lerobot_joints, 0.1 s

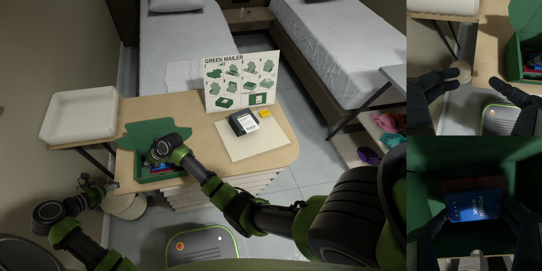R joints -36 12 87 30 -70 120, 476 121 45, 12 0 -99, 2 -100 0, 89, tips 0 -53 145, 12 53 147, -12 53 146. L joints 47 -20 125 53 -103 43, 398 347 125, 64 7 -76, 4 -100 -6, 46, tips 0 33 130, 12 -31 130, -12 -31 131. Torso joints 693. Base. Head -10 58. Camera 100 -11 864, 52 -9 -85, -17 -98 0
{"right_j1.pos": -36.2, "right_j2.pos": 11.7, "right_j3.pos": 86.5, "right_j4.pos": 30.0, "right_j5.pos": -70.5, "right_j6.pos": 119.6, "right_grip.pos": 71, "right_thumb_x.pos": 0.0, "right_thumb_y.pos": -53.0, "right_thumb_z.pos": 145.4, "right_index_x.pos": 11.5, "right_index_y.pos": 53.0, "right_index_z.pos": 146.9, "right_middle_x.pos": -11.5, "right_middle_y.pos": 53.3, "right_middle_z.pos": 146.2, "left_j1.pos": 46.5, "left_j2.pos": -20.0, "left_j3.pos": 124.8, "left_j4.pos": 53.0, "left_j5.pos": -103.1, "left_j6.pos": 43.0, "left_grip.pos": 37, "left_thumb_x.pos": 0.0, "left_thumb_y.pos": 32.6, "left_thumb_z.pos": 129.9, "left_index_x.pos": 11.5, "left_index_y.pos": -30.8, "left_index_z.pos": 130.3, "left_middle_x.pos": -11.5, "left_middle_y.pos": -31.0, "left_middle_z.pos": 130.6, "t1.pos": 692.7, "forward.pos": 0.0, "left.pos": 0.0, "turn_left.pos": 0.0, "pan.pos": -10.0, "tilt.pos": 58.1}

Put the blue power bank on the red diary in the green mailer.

{"right_j1.pos": -36.2, "right_j2.pos": 11.5, "right_j3.pos": 84.9, "right_j4.pos": 30.4, "right_j5.pos": -68.8, "right_j6.pos": 118.6, "right_grip.pos": 59, "right_thumb_x.pos": 0.0, "right_thumb_y.pos": -29.0, "right_thumb_z.pos": 144.5, "right_index_x.pos": 11.5, "right_index_y.pos": 34.1, "right_index_z.pos": 146.9, "right_middle_x.pos": -11.5, "right_middle_y.pos": 31.5, "right_middle_z.pos": 146.2, "left_j1.pos": 46.5, "left_j2.pos": -20.0, "left_j3.pos": 124.8, "left_j4.pos": 53.0, "left_j5.pos": -103.1, "left_j6.pos": 43.0, "left_grip.pos": 37, "left_thumb_x.pos": 0.0, "left_thumb_y.pos": 32.9, "left_thumb_z.pos": 130.2, "left_index_x.pos": 11.5, "left_index_y.pos": -31.0, "left_index_z.pos": 130.4, "left_middle_x.pos": -11.5, "left_middle_y.pos": -31.1, "left_middle_z.pos": 130.8, "t1.pos": 692.7, "forward.pos": 0.0, "left.pos": 0.0, "turn_left.pos": 0.0, "pan.pos": -9.9, "tilt.pos": 58.1}
